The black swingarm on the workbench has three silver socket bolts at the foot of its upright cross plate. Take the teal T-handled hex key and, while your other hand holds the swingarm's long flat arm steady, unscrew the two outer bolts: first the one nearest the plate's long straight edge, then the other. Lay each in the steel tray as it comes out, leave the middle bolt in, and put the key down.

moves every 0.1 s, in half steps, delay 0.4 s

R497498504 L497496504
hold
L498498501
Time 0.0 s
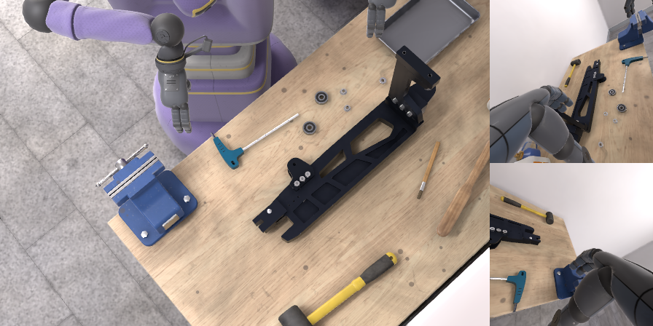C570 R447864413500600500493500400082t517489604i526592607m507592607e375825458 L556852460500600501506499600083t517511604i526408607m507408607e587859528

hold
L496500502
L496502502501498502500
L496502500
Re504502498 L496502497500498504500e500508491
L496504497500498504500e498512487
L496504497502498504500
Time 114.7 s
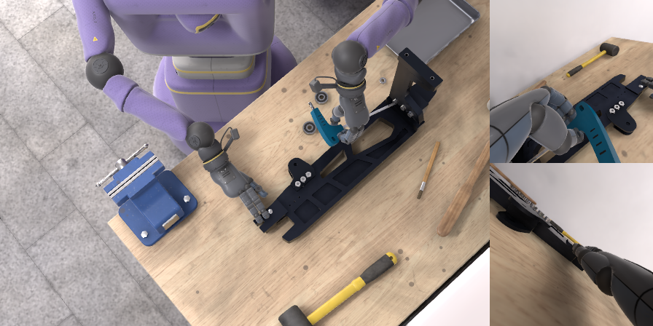C570 R476921374523591466549459423026t551588563i526630585m507630585e394882449 L533880402467594501447480583011t517475605i526448606m507448606e577861481

Ri499488512m499488512 L496528486513494485500
Ri499487512m499487512 L498534486514492482500
Ri499487512m499487512 L498532487514494482500
Ri499487512m499487512 L494530496510500484500
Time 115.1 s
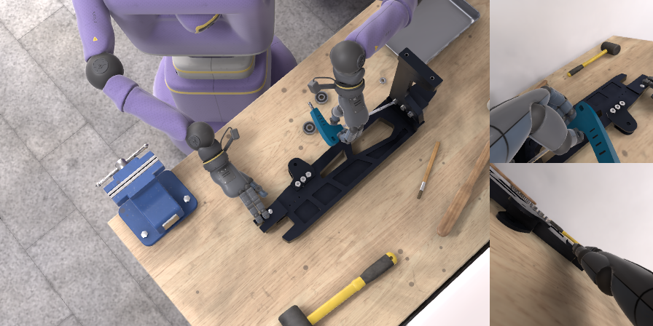C570 R476921374523591466549459423026t551588563i526630585m507630585e394882449 L533882401470595503445480581011t517475605i526448606m507448606e576860478

Ri499487512m499487512 L491526504507504486500
Ri499487513m499487512 L492514506502504490500
Ri499487513m499487513
Ri499487513m499487513
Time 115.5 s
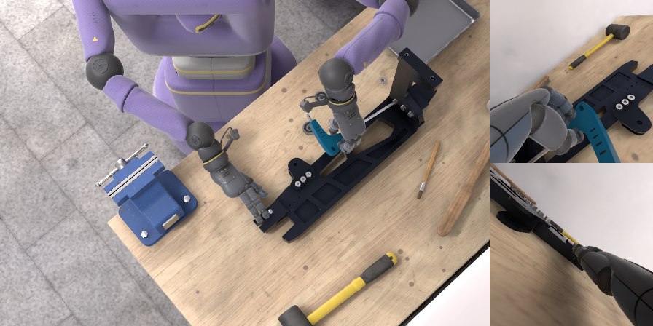C570 R476921374523591466549459423026t551588563i526630584m507630584e394882449 L532890399483598512440480577011t517475605i526448606m507448606e572861472

Ri499487513m499487513
Ri499487513m499487512 L499498503499500498500
Ri499487513m499487512 L496506506490500489500e502494504
Ri499487513m499487512 L493512508479500479500
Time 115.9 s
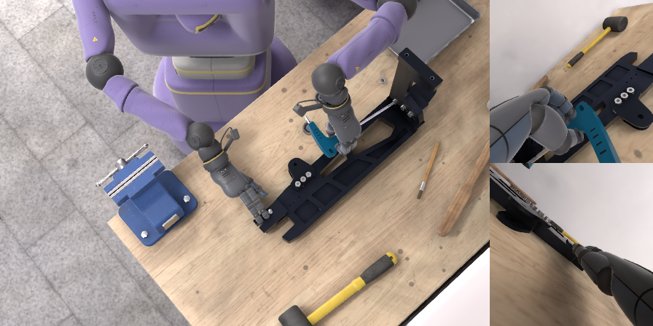C570 R476921374523591466549459423026t551588563i526630585m507630585e394882449 L532891400486598513440482578011t517475605i526448606m507448606e571861471

Ri499487512m499487512 L494510507462496467500
Ri499487512m499487512 L498508505446490457500
Ri499487512m499487512 L500506504437488452500
Ri499487512m499487512 L501508502437490450500
Ri499487513m499487513 L501508502440490453500
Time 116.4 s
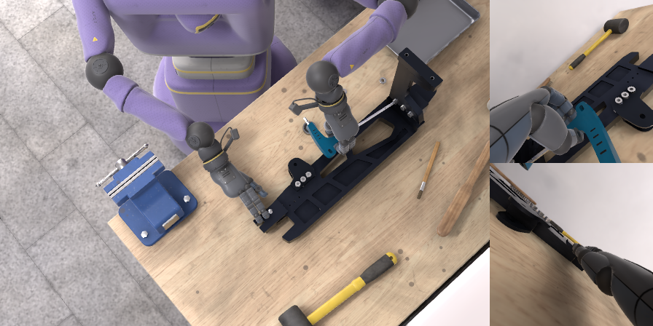C570 R476921374523591466549459423026t551588563i526630585m507630585e394882449 L531893400500600497438503579011t517475605i526448606m507448606e572861473

Ri499487513m499487513 L499508503446492457500
Ri499487513m499487513 L497506504457494465500e481518474
Ri499487513m499487513 L495504503471496476500
Ri499487513m499487513 L488500494490498489500
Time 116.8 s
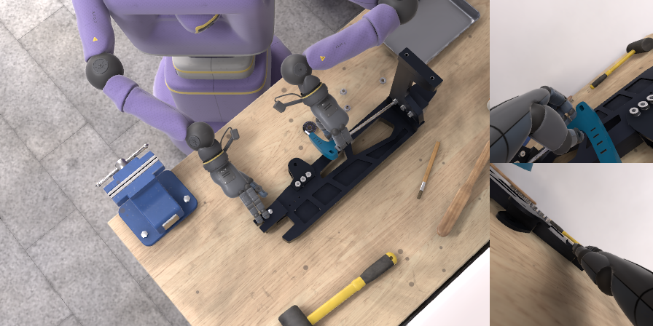C570 R476921374523591466549459423026t551588563i526630585m507630585e394882449 L533895399531586460442551564011t517475605i526448606m507448606e571866470

Ri499487513m499487513 L482498486508500503500
Ri499487512m499487512 L482488491522506523500
Ri499488512m499488512 L487476500531512538500
Ri499487512m499488512 L497466508541516549500
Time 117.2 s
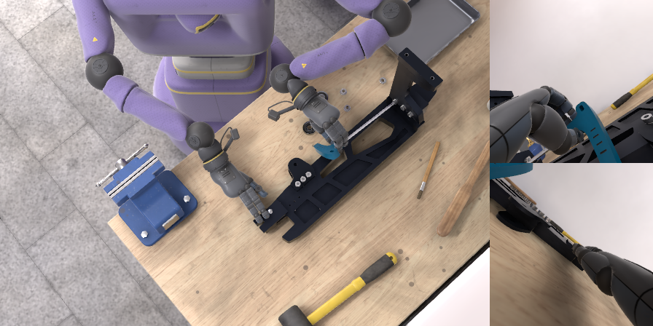C570 R476921374523591466549459423026t551588563i526630585m507630585e394882449 L533896399549564441453577544011t517475605i526448606m507448606e567869466

Ri499487512m499487512 L502460510547520557500e536470552
Ri499487512m499487512 L507456510549520561500e533474551
Ri499487512m499487512 L512456507550522563500e524480542
Ri499488512m499488512 L517462503549520561500e514492524
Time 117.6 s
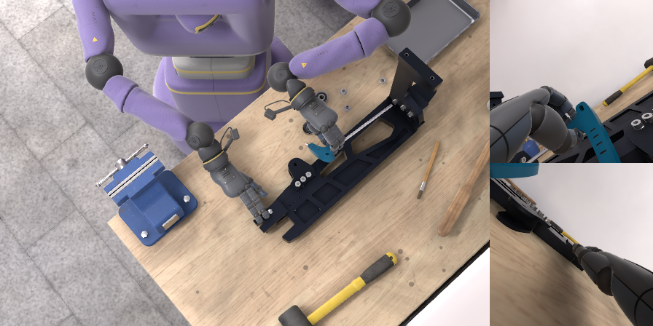C570 R476921374523591466549459423026t551588563i526630585m507630585e394882449 L529893398533581452443558559011t517475605i526448606m507448606e571866470

Ri499487512m499488512 L516470501538516548500
Ri499487512m499488512 L512480503526512532500
Ri499487513m499487512 L507490506511506515500
Ri499487513m499487512 L503494505
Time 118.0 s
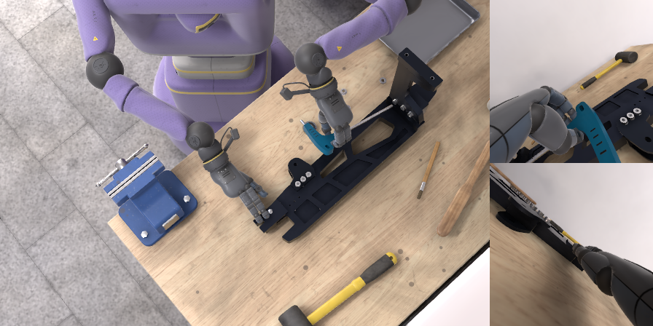C570 R476921374523591466549459423026t551588563i526630585m507630585e394882449 L530885400486598484440505580011t517475605i526448606m507448606e576861479

Ri499487513m499487512 L503498505500500500500
Ri499487513m499487512 L503496505
Ri499487513m499487512 L501494506
Ri499487513m499487512 L500490504
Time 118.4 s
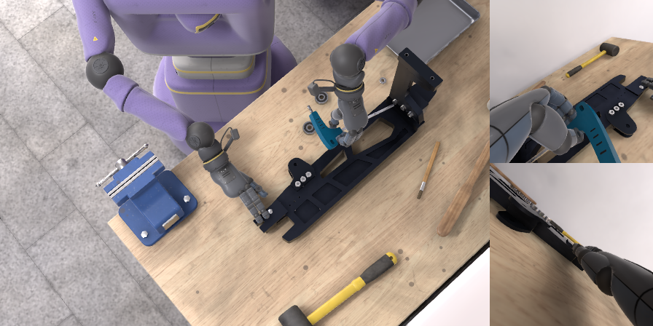C570 R476921374523591466549459423026t551588563i526630584m507630584e394882449 L532882401467594501447480583011t517475605i526448606m507448606e577861480

Ri499487513m499487512 L500488504
Ri499487513m499487513 L498490505
Ri499487513m499487513 L496496502503498496500
Ri499487513m499487513 L496506495506496493500
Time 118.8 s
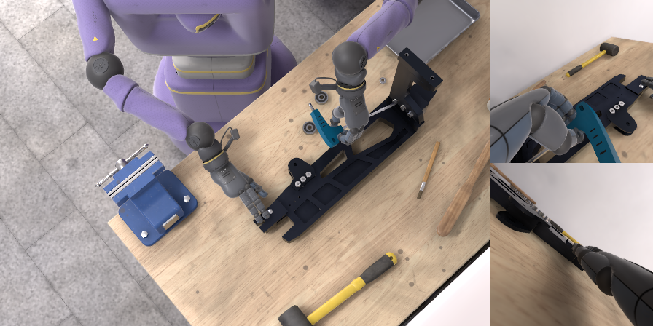C570 R476921374523591466549459423026t551588563i526630584m507630584e394882449 L533881402467594501447480583011t517475605i526448606m507448606e577861481

Ri499487513m499487513 L495518489508496489500
Ri499487513m499487512 L496528486513494485500
Ri499487512m499487512 L498534486515492484500
Ri499487512m499487512 L499534489512494483500
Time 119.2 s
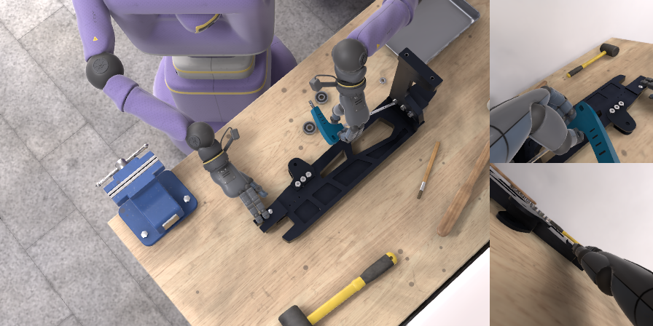C570 R476921374523591466549459423026t551588563i526630585m507630585e394882449 L533880402468595502446480582011t517475605i526448606m507448606e576861479

Ri499487512m499487512 L495530498510500484500
Ri499487512m499487512 L494524505507504486500
Ri499487513m499487512 L496514506502504490500
Ri499487513m499487513
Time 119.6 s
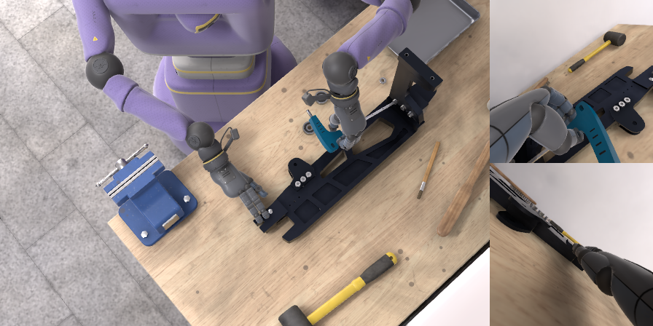C570 R476921374523591466549459423026t551588563i526630585m507630585e394882449 L533886399477597509441479578011t517475605i526448606m507448606e572861473

Ri499487513m499487513 L500498504
Ri499487513m499487513
Ri499487513m499487513 L499500503499500498500
Ri499487513m499487512 L495506504490500489500
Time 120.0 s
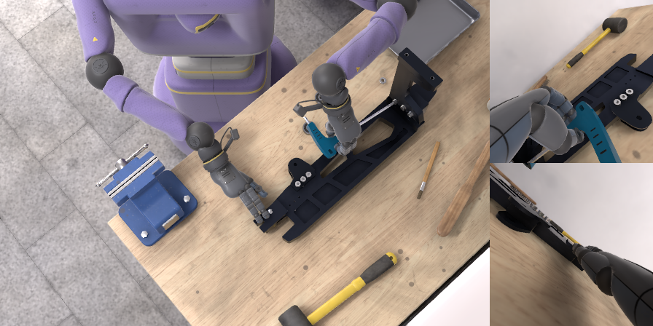C570 R476921374523591466549459423026t551588563i526630584m507630584e394882449 L532891400486598513440481578011t517475605i526448606m507448606e571861471

Ri499487513m499487512 L494512507477498475500
Ri499487512m499487512 L496512506459494464500
Ri499487512m499487512 L498508505446490457500e504508505
Ri499487512m499487512 L500506504440490453500
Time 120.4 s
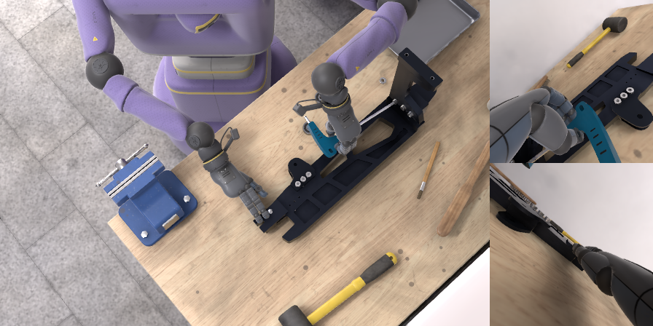C570 R476921374523591466549459423026t551588563i526630585m507630585e394882449 L532892400489599510440486579011t517475605i526448606m507448606e571861472

Ri499487512m499487512 L499506503437490450500
Ri499487512m499488512 L499510503440490453500
Ri499487513m499487512 L499508503446492457500
Ri499487513m499487513 L497506504460496466500
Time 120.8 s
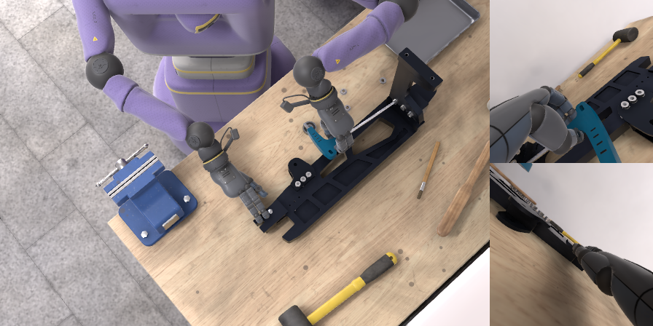C570 R476921374523591466549459423026t551588563i526629585m507629585e394882449 L532894400514597480438525574011t517475605i526448606m507448606e572864472

Ri499487513m499487513 L496504502474498477500e484510481
Ri499487513m499487513 L490500494491498491500
Ri499487513m499487513 L482496486507500506500
Ri499487513m499487513 L480484492523506525500
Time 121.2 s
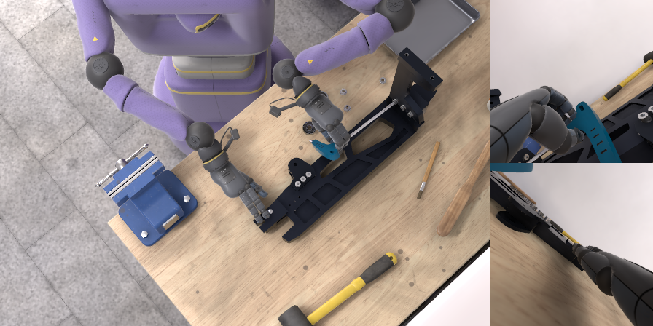C570 R476921374523591466549459423026t551588563i526630584m507630584e394882449 L533895399544571446449570550011t517475605i526448606m507448606e569869468

Ri499487513m499487512 L487474502534512539500
Ri499488512m499488512 L497464508541516549500
Ri499488512m498488512 L502462510547520557500
Ri499488512m498488512 L508458507550520563500
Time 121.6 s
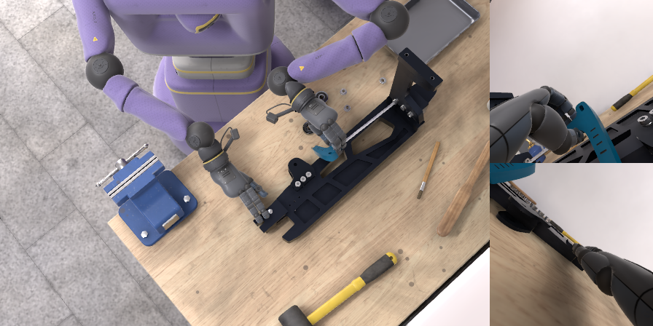C570 R476921374523591466549459423026t551588563i526630585m507630585e394882449 L530896397546569444451573548011t517475605i526448606m507448606e567868466

Ri498488512m498488512 L513458505551522565500e523478540
Ri498488512m498488512 L517462503548520559500e515484526
Ri498488512m498488511 L515468504535516545500e505490511
Ri498488511m498488511 L511480504523510529500
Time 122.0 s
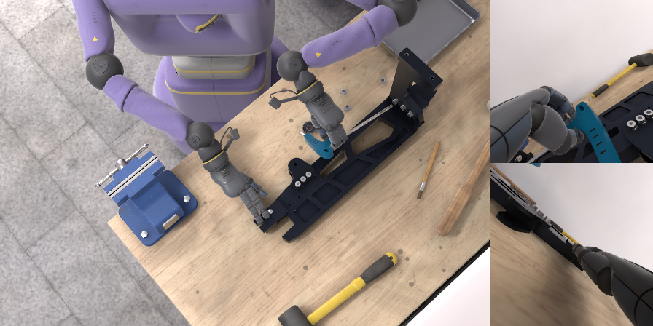C570 R476921374523591466549459423026t551588563i526630585m507630585e394882449 L529888399503596472438524574011t517475605i526448606m507448606e574864475

Ri498488512m498488511 L507490506511506515500
Ri498488512m498488512 L504496505
Ri498487512m498488512 L503498505
Ri498487512m498487512 L502496504
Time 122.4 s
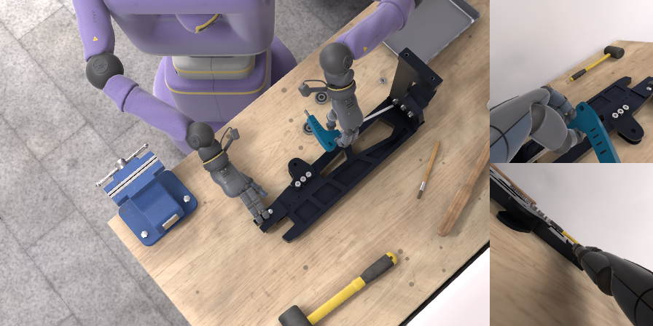C570 R476921374523591466549459423026t551588563i526630584m507630584e394882449 L532882401468595499446483582011t517475605i526448606m507448606e576861479

Ri498487513m498487512 L501492506
Ri498487512m498487512 L501490506
Ri498487513m498487513 L498490505
Ri498486513m498487513 L497492504502498499500
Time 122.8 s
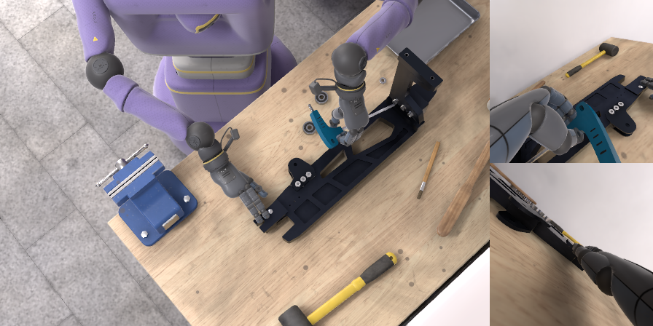C570 R476921374523591466549459423026t551588563i526630584m507630584e394882449 L533881401466594501447480583011t517475605i526448606m507448606e577861480

Ri498486513m498487513 L496498502503498496500
Ri498487513m498487513 L496506495506498493500
Ri498487513m498487513 L497518488510496489500
Ri498487513m498487513 L498528486513492485500
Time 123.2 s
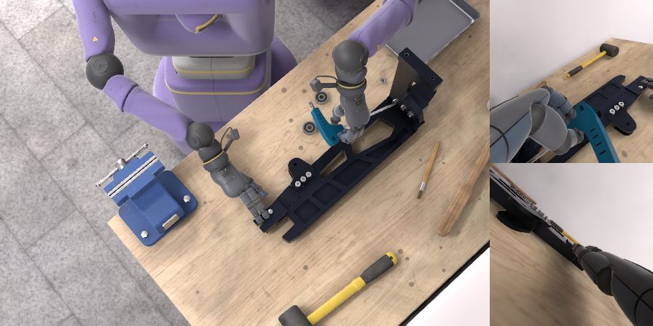C570 R476921374523591466549459423026t551588563i526630584m507630584e394882449 L533880402466594501447480583011t517475605i526448606m507448606e577861480

Ri498487513m498487513 L498534487514492482500
Ri498487513m498487513 L498534490512496483500
Ri498487513m498487513 L493528499508502485500
Ri498487513m498487512 L491522504505504487500
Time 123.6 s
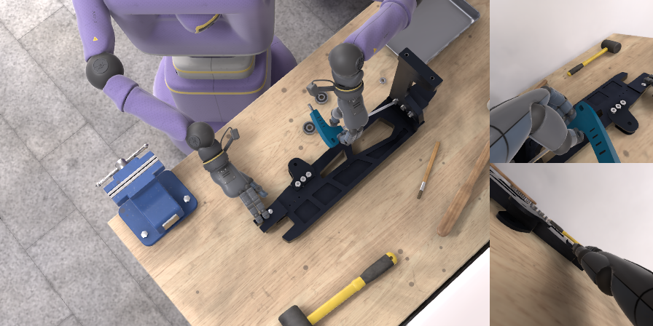C570 R476921374523591466549459423026t551588563i526630584m507630584e394882449 L533884400473596506443479579011t517475605i526448606m507448606e574860476

Ri498487512m498488512 L494512505503504492500
Ri498488512m498488512
Ri498487512m498487512
Ri498487512m498487512
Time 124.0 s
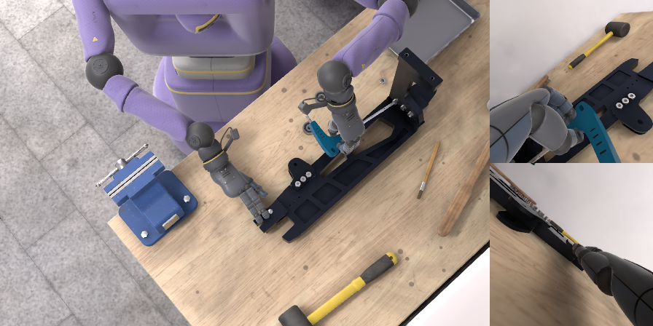C570 R476921374523591466549459423026t551588563i526630585m507630585e394882449 L532890399484598513440481578011t517475605i526448606m507448606e571861472

Ri498487512m498487512 L497500504496500497500
Ri498487512m498487512 L494508507487500486500
Ri498487512m498487512 L493512508475498474500
Ri498487512m498487512 L496510506459494464500e506504508
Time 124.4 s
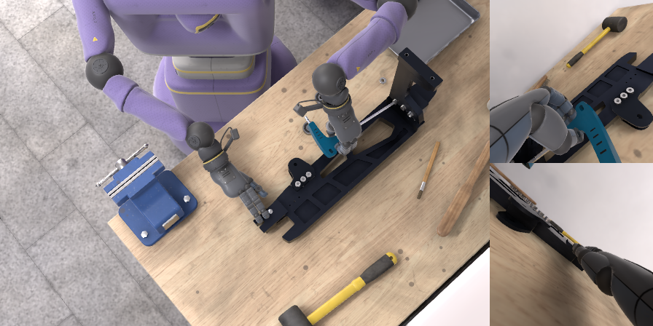C570 R476921374523591466549459423026t551588563i526630585m507630585e394882449 L532891400486598513441481578011t517475605i526448606m507448606e571861471

Ri498487513m498487513 L500506504446490457500
Ri498486513m498487513 L502506504437490452500
Ri498487513m498487513 L501508502437490450500
Ri498487513m498487513 L499508503440490453500
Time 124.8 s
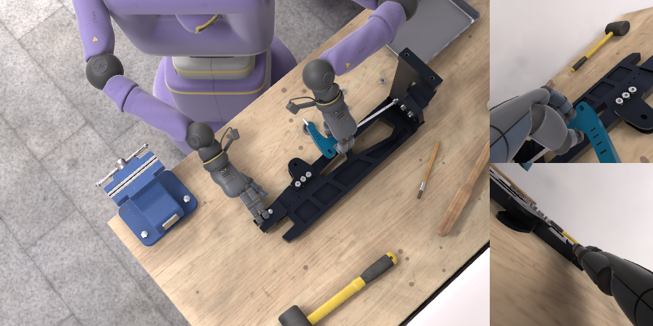C570 R476921374523591466549459423026t551588563i526629585m507629585e394882449 L532894400506599490438512577011t517475605i526448606m507448606e572862473

Ri498487513m498487513 L499508503447492459500e480522472
Ri498487513m498487512 L497506504460496468500
Ri498487513m498487513 L496502500474496479500
Ri498487513m498487513 L488500493495498494500
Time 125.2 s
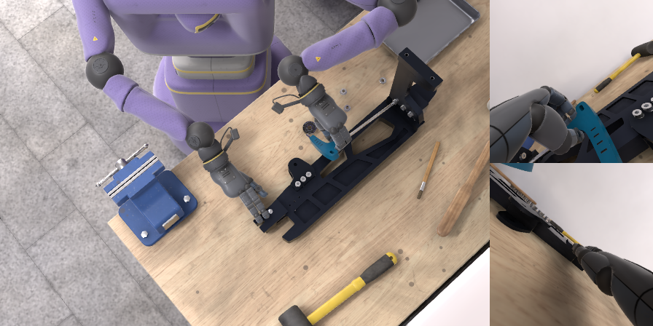C570 R476921374523591466549459423026t551588563i526630585m507630585e394882449 L533895399539577451446563556011t517475605i526448606m507448606e571867470

Ri498487513m498487512 L481496487511500508500
Ri498487512m498488512 L480484492523506525500
Ri498488512m498488512 L489474501534512539500
Ri498487512m498487512 L500464509542518551500
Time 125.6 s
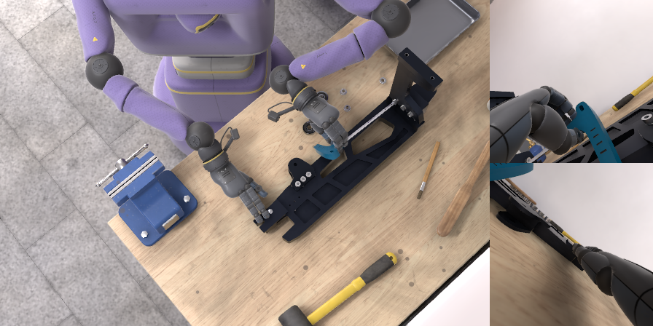C570 R476921374523591466549459423026t551588563i526630585m507630585e394882449 L531896398548566442453575546011t517475605i526448606m507448606e567869466

Ri498487512m498487512 L503458512547520557500e539468554
Ri498487512m498487512 L509458509550522563500
Ri498487512m498488512 L513458505551522565500
Ri498488512m498488512 L517462503545520558500
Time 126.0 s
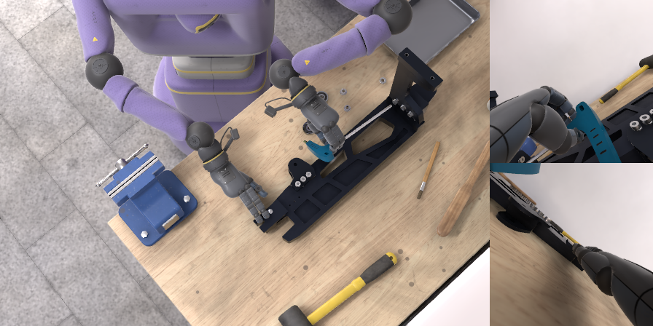C570 R476921374523591466549459423026t551588563i526630585m507630585e394882449 L529891399520589460440544567011t517475605i526448606m507448606e571866470

Ri498488512m498488512 L515470504534514544500
Ri498487512m498488512 L511482504523510529500
Ri498487512m498487512 L506492504
Ri498487512m498487512 L504496505
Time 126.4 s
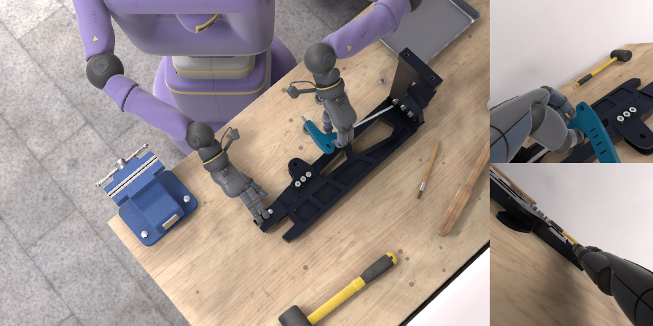C570 R476921374523591466549459423026t551588563i526630584m507630584e394882449 L531883400475597493443491582011t517475605i526448606m507448606e576861479

Ri498487512m498487512 L503496505
Ri498487513m498487513 L503494505
Ri498486513m498486513 L500492504
Ri498486513m498486513 L498490505
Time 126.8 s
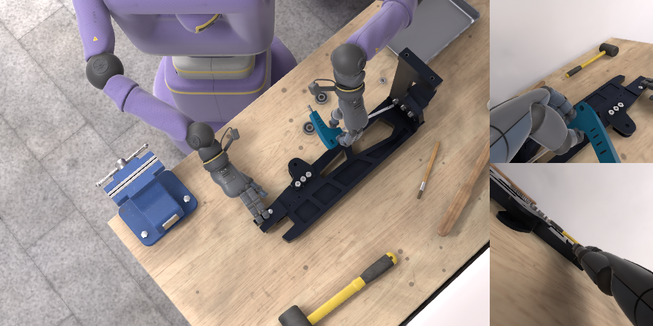C570 R476921374523591466549459423026t551588563i526630584m507630584e394882449 L533881401467594501447480583011t517475605i526448606m507448606e577861480

Ri498487513m498487513 L498490505
Ri498487513m498487513 L500492504502500499500
Ri498487513m498487513 L498498501504498498500
Ri498487513m498487513 L496508495506496495500
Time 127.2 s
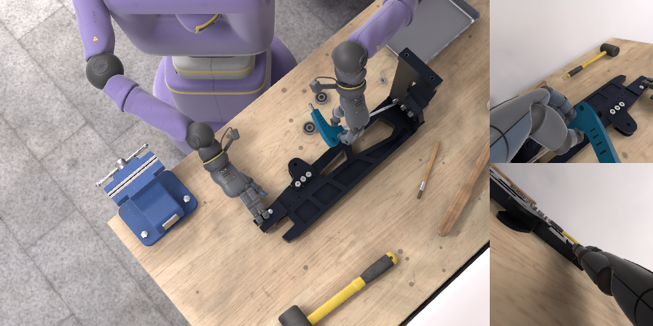C570 R476921374523591466549459423026t551588563i526629585m507629585e394882449 L533880402467594501447481583011t517475605i526448606m507448606e577861480

Ri498487513m498487512 L495522489510494489500
Ri498487512m498487512 L496530486514494482500
Ri498487512m498487512 L498534486514494482500
Ri498487512m498487512 L499532489512496483500
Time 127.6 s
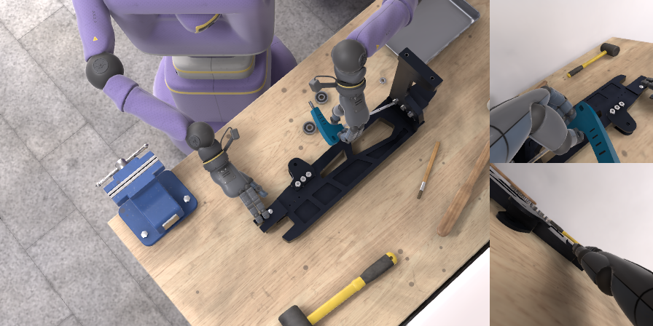C570 R476921374523591466549459423026t551588563i526630585m507630585e394882449 L533880402468595502446480581011t517475605i526448606m507448606e576860479

Ri498487512m498487512 L496530500508500485500
Ri498487512m498487512 L492522506505504487500e494498492
Ri498487513m498487512 L496512506503504492500
Ri498487513m498487513
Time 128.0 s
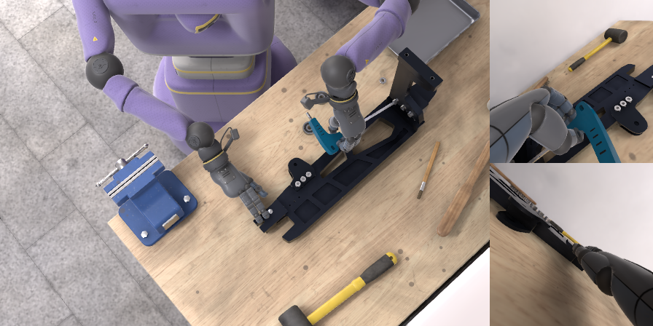C570 R476921374523591466549459423026t551588563i526630585m507630585e394882449 L532888399481598511440480577011t517475605i526448606m507448606e572860473

Ri498487513m498487513
Ri498487513m498487513
Ri498487513m498487513 L502498504
Ri498487513m498487513 L498498501
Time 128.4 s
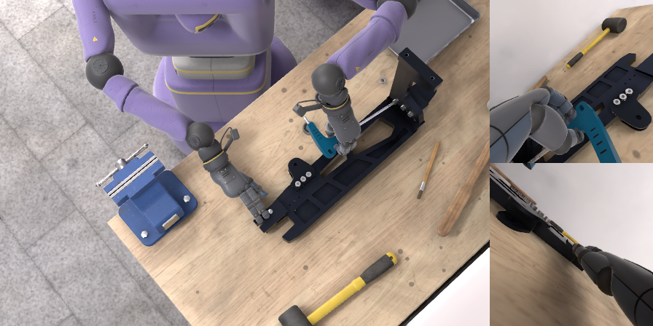C570 R476921374523591466549459423026t551588563i526630585m507630585e394882449 L531891399486598513441481578011t517475605i526448606m507448606e571860471

Ri498487513m498487513 L492498497
Ri498488512m498488512 L485496496500502500500
Ri498488512m498488511 L477494498499506503500
Ri498488511m498489511 L471492505496512506500
Ri498488511m498488511 L472490511496514506500
Ri498487512m498488512 L477490513496514506500
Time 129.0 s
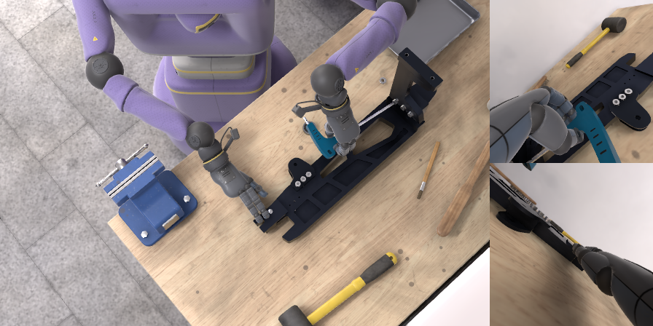C570 R476921374523591466549459423026t551588563i526630585m507630585e394882449 L530891399486598513442481579011t517475605i526448606m507448606e570860470

Ri498487512m498487512 L485492510498510505500
Ri498487512m498487512 L491496504
Ri498487512m498487512
Ri498487513m498487513
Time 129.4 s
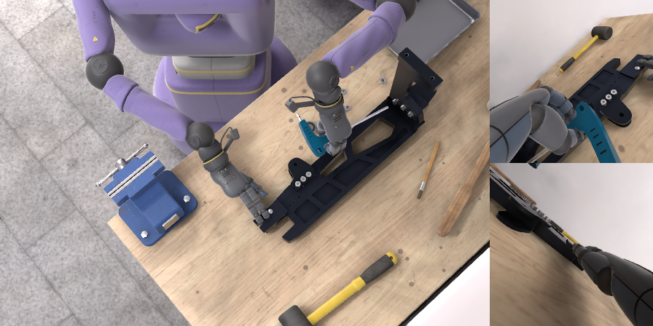C570 R476921374523591466549459423026t551588563i526630584m507630584e394882449 L525890400483598512449480584011t517475605i526448606m507448606e571860471

Ri498486513m498486513
Ri498486513m498486513 L505492502497498504500
Ri498487513m498487513 L523476502493494512500
Ri498487513m498487513 L539466503489490519500
Ri498487513m498487513 L541464503489488519500
